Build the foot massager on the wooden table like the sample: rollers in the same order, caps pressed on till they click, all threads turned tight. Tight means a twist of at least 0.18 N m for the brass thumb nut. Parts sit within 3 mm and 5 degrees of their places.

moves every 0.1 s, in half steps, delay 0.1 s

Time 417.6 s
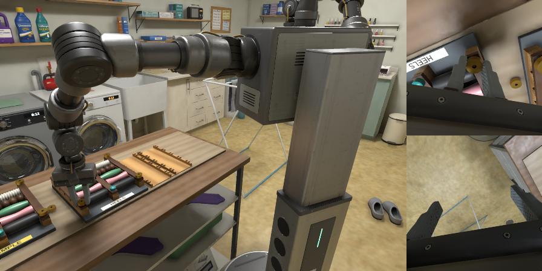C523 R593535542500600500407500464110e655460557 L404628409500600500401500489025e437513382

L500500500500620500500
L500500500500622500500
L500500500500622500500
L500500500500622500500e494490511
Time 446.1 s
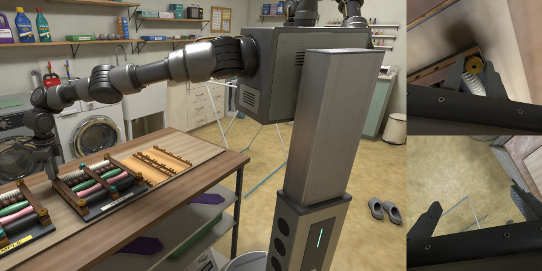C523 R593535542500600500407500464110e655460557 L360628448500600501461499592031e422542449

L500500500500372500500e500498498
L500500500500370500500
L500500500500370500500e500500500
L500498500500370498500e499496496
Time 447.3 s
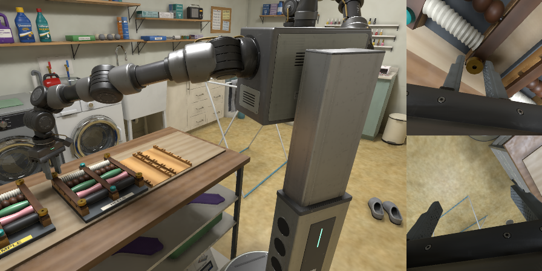C523 R593535542500600500407500464110e655460557 L360628448500600500491500400031e422542449

L500500500500474500500
hold
hold
hold
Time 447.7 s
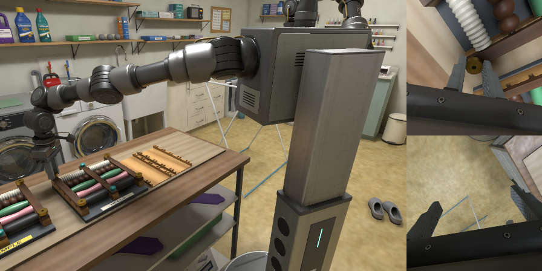C523 R593535542500600500407500464110e655460557 L360628447500600500509500400024e422543450

hold
L500500500500508502500
L500500500500548500500
L500500500500590500500
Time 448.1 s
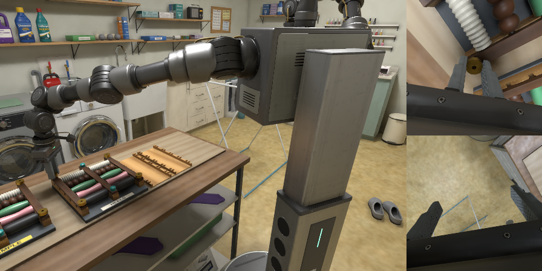C523 R593535542500600500407500464110e655460557 L360628447500600500505500400023e422542449

L500500500500616500500
L500500500500622500500
L500500502500622500500
L500500502500622500500
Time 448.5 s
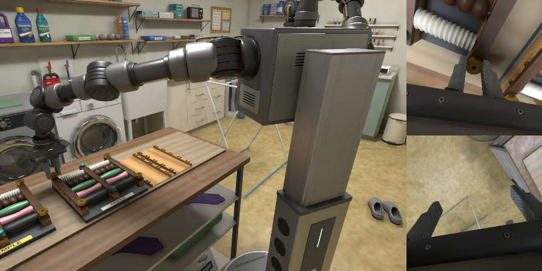C523 R593535542500600500407500464110e655460557 L360628447500600500433500426023e420537442

L500500502500622500500
L500500502500622500500
L502500502500622500500
L502498502500624500500e499494496
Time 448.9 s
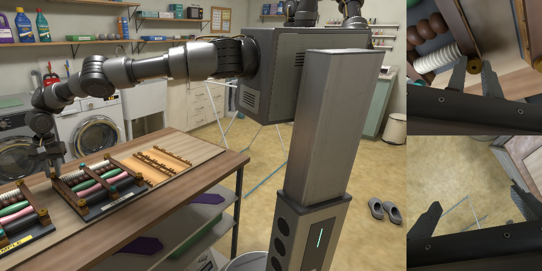C523 R593535542500600500407500464110e655460557 L360628447500600500400500501023e420533440

L502498502500622500500
L502498502500620500500e500502502
L502498502500622500500
L502498502500622500500e500502502
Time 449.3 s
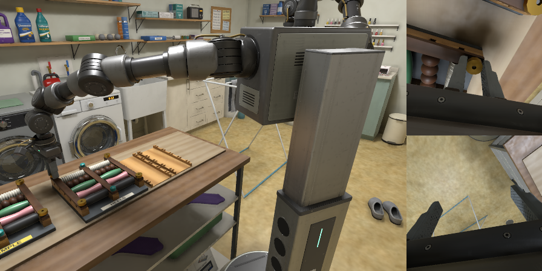C523 R593535542500600500407500464110e655460557 L360629447500600500427500568023e420533440

L502498502500622500500
L504498501500622500500e500504502
L504498501500622500500
L504498501500622500500e500504502
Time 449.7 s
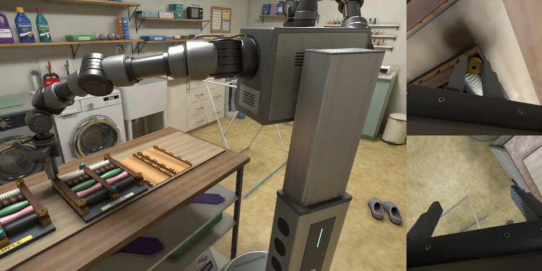C523 R593535542500600500407500464110e655460557 L360629448500600500512500599023e420533440

L504498501500624500500
L504498499500622500500e500504502
L504498499500622500500
L504498499500620500500e500502500
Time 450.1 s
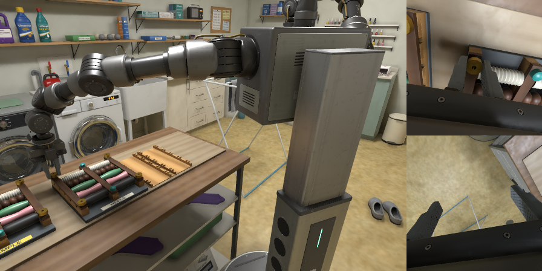C523 R593535542500600500407500464110e655460557 L360629448500600500582500557023e420533440

L502498500500622500500
L502498500500622500500
L502498500500622502500
L502498500500616502500
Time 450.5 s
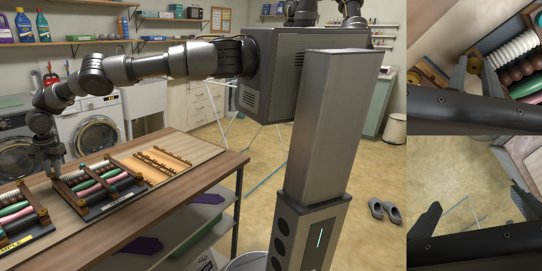C523 R593535542500600500407500464110e655460557 L360629448500600500597500476023e420532439

L502498500500582500500
L502498500500542500510
L502498500500514500508
hold
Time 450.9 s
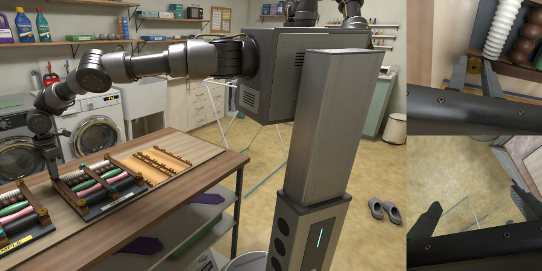C523 R593535542500600500407500464110e655460557 L360629448500600500575500434028e419530439

hold
hold
hold
L500498500500450500500
L500498500500400500500
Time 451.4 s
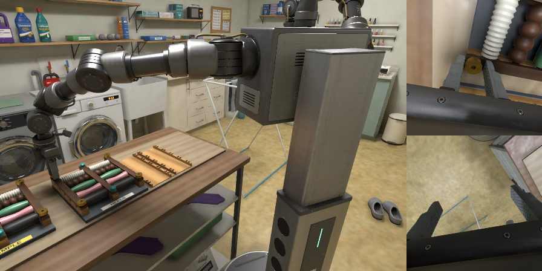C523 R593535542500600500407500464110e655460557 L360628448500600500575500434031e419530439

L500500500500370500500
L500500500500370500500
L500500500500370500500e505528515
L500500500500370500500
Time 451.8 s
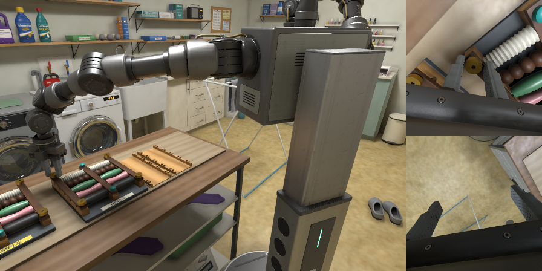C523 R593535542500600500407500464110e655460557 L360628448500600500599500514031e420534440

L502500500500370500500
L500500500500372500500
L500500500500370500500
L500500500500370498500
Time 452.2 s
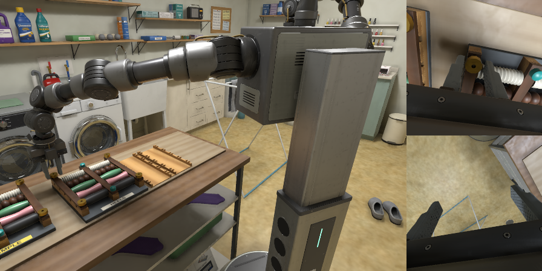C523 R593535542500600500407500464110e655460557 L360628448500600500551500586031e421540446

L500500500500370498500e507518523
L500500500500370500500e499504506
L502498500500368500500
L502498500500370500500e500500500
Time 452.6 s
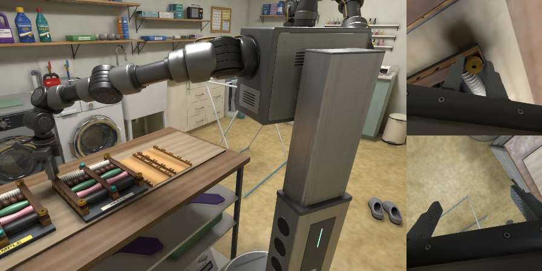C523 R593535542500600500407500464110e655460557 L360629448500600500475500597031e422542449

L500500500500370500500e497496496
L500500500500372500500
L500500500500370500500e500500502
L500500500500370500500e500498498
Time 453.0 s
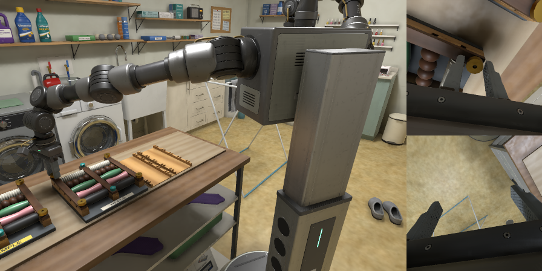C523 R593535542500600500407500464110e655460557 L360628448500600500405500530031e422543449

L500498500500370500500e499496494
L502498500500370500500
L500498500500370500500e500500502
L500500500500370500500e499496496
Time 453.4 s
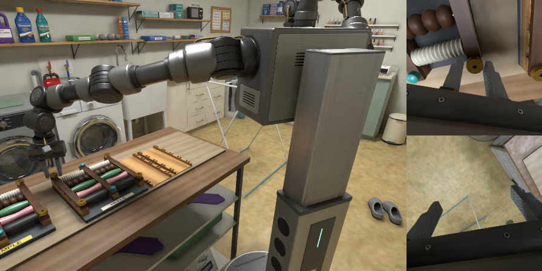C523 R593535542500600500407500464110e655461557 L360628448500600500411500454031e422543449

L500500500502368500500
L502500500502378500500e500500498
L502500500500406500500
L500500500500444500481
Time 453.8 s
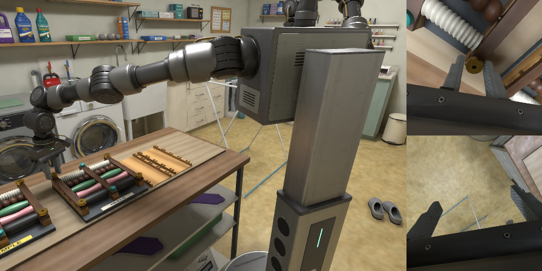C523 R593535542500600500407500464110e655460557 L360628448500600500488500401031e422542449

L500500500500474500500
hold
hold
L500500500500508500500
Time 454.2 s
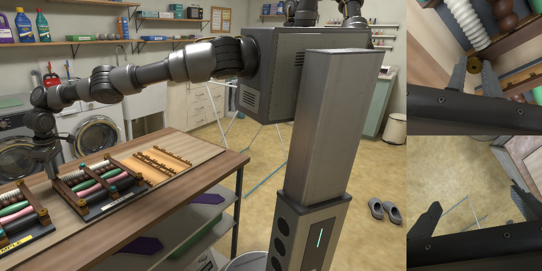C523 R593535542500600500407500464110e655460557 L360628447500600500506500400024e422543450

L500500500500548500500
L500500500500592500500
L500500500500620500500
L500500500500626500500
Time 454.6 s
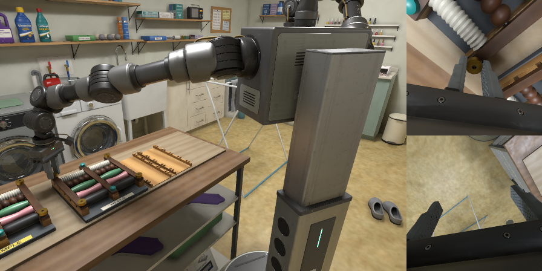C523 R593535542500600500407500464110e655460557 L360628447500600500465500406023e421540445

L500498502500624500500
L500498502500624500500
L500498502500626500500
L502498502500624500500
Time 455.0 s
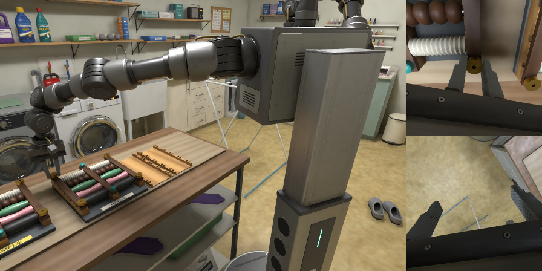C523 R593535542500600500407500464110e655460557 L360628447500600500406500466023e420535441

L502498502500624500500
L502498502500624500500e498494498
L502498502500624500500
L502498502500624500500e500502502
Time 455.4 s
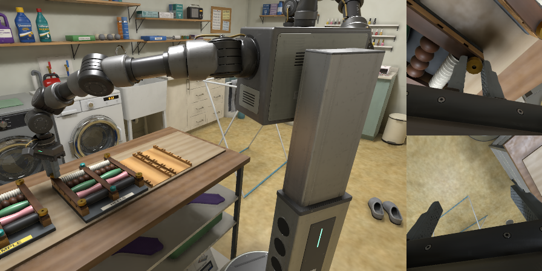C523 R593535542500600500407500464110e655460557 L360629447500600500413500549023e420533440

L502498502500624502500e500504498
L502498502500624502500
L502498502500624500500e500496500
L502498502500624500500e498500502
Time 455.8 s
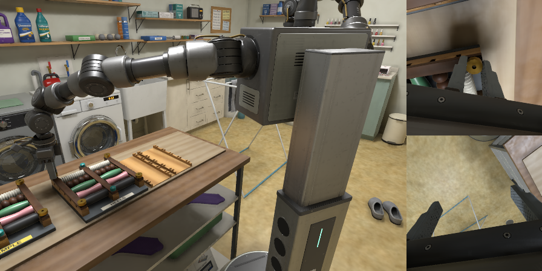C523 R593535542500600500407500464110e655460557 L360629447500600500479500598023e420533440

L504498501500626500500e500502500
L504498501500624500500
L504498501500624500500e500502500
L502498500500626500500
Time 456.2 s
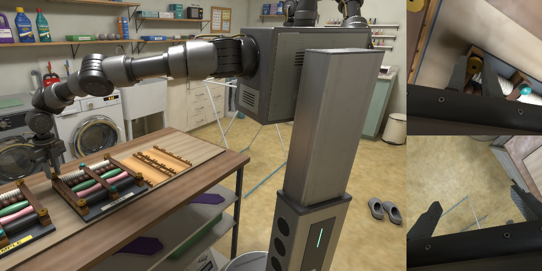C523 R593535542500600500407500464110e655460557 L360629448500600500560500580024e420533440

L502498500500626500500e500504502
L500498502500620500500
L502498502500584500500
L502498502500544500500e500504502
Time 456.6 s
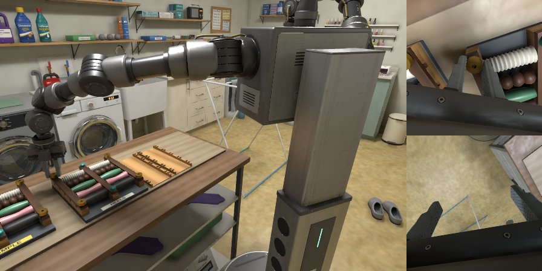C523 R593535542500600500407500464110e655460557 L360629448500600500599500510024e420533440

L502498500500516500500
hold
hold
L502498502500500500510
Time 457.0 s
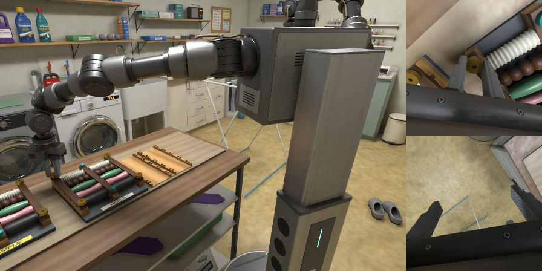C523 R593535542500600500407500464110e655460557 L360628447500600500600500499024e420534440

L502498502500500500509
hold
hold
L500500498
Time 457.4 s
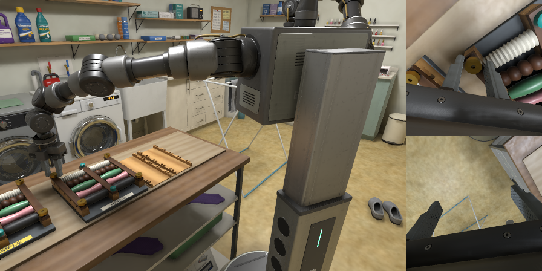C523 R593535542500600500407500464110e655460557 L361628448500600500600500498033e420534440

hold
hold
hold
hold
L500484500
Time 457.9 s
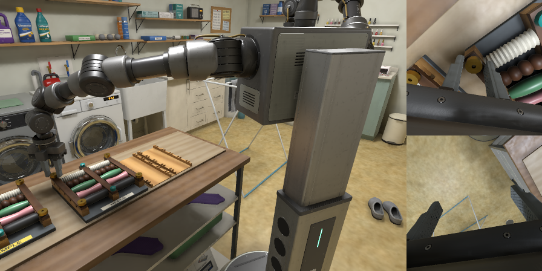C523 R593535542500600500407500464110e655460557 L360628447500600500600500499033e420534440

L500466500500500500540
L500438500500500500540
L502416500500500500540
L504400499500500500540
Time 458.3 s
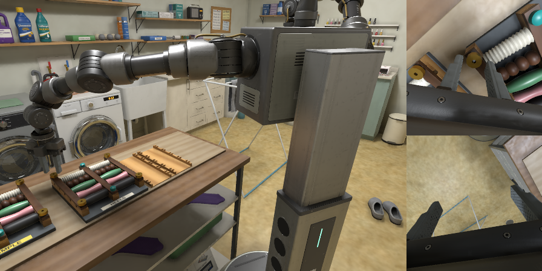C523 R593535542500600500407500464110e655460557 L360620448500600500600500499051e419526437

L512400500500500498540
L537420500500500498538
L559442498
L561468498
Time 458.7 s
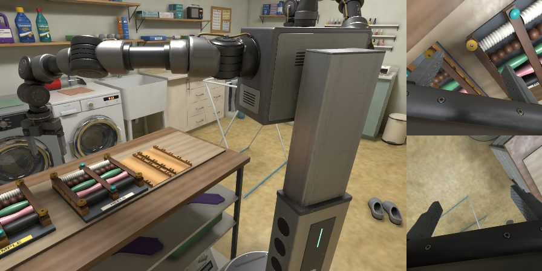C523 R593535542500600500407500464110e655460557 L365602448500600500600500499108e420518423

L549484498500500500500
L529496500
hold
hold
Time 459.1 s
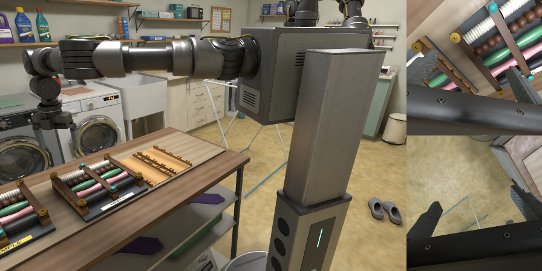C523 R593535541500600500407500464110e655460557 L373599447499600500600501499110e422519415

hold
hold
hold
hold
